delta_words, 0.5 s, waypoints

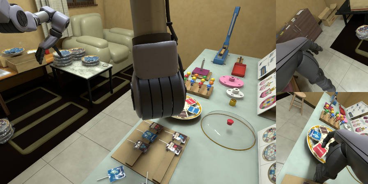R 130 483 649, -4 100 4, 68 0 73, 30, tips 15 15 108, 24 77 109, 5 43 75, -11 40 66, -27 38 59. L -495 362 913, 2 100 8, 85 -6 53, 96, tips 15 12 123, 26 -105 124, 5 -106 125, -16 -106 122, -40 -102 103. Base. Camera 572, 1 54 84, 100 -3 0

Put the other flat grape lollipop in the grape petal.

R left 58 down 36 near 134 tipnear 1 ccw 1t500500500i500500500m500500500r500500500l500500500 L tipaway 0 B500500500
